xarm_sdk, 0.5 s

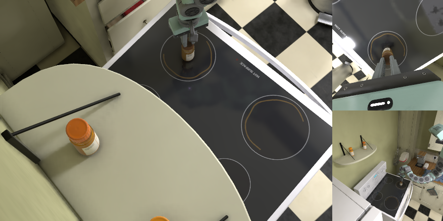R 593 -25 1030, 0 0 -100, 95 -31 0, 16. Base. Camera 1080 513 2479, -18 -26 -95, -76 64 -3
arm.set_servo_cartesian([593.0, -25.3, 1030.4, 179.9, -0.3, 71.9])
arm.set_gripper_position(125)
base.move(0.0, 0.0, 0.0)

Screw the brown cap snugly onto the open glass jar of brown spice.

arm.set_servo_cartesian([591.2, -25.5, 1029.3, 179.9, -0.1, 71.5])
